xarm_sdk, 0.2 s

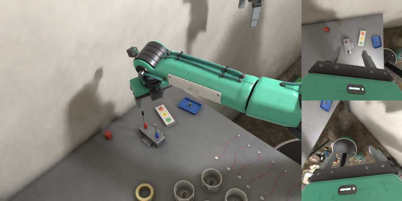R 436 -249 299, 0 0 -100, 0 -100 0, 110. L 794 -15 193, 11 -28 -95, -94 -34 -1, 70. Camera 764 568 818, 3 -68 -73, -99 7 -11
right.set_servo_cartesian([435.7, -249.1, 299.0, -179.9, 0.1, 0.0])
right.set_gripper_position(850)
left.set_servo_cartesian([793.8, -15.1, 192.6, -179.6, -17.3, -70.2])
left.set_gripper_position(539)

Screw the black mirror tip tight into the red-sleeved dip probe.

right.set_servo_cartesian([435.6, -248.9, 299.1, -179.9, 0.1, 0.0])
left.set_servo_cartesian([792.8, -15.3, 192.8, -179.7, -17.4, -70.1])
